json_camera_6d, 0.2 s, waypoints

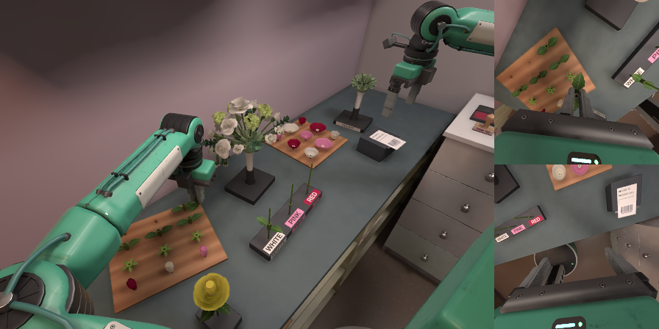R 419 -162 706, 3 76 65, 80 -41 43, 110. L -132 86 679, 3 75 66, 96 17 -23, 10. Base. Camera 687, -3 -76 -65
{"right": {"position": [0.419, -0.162, 0.706], "rotation": [-0.593, -0.511, 0.622, 0.805, -0.405, 0.434], "gripper": 0.110}, "left": {"position": [-0.132, 0.086, 0.679], "rotation": [0.284, -0.636, 0.717, 0.958, 0.166, -0.233], "gripper": 0.010}, "base": [0.000, 0.000, 0.000]}

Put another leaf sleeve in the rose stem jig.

{"right": {"position": [0.419, -0.162, 0.706], "rotation": [-0.593, -0.512, 0.621, 0.805, -0.406, 0.433], "gripper": 0.110}, "left": {"position": [-0.096, 0.082, 0.663], "rotation": [0.123, -0.655, 0.746, 0.992, 0.053, -0.117], "gripper": 0.007}, "base": [0.000, 0.000, 0.000]}
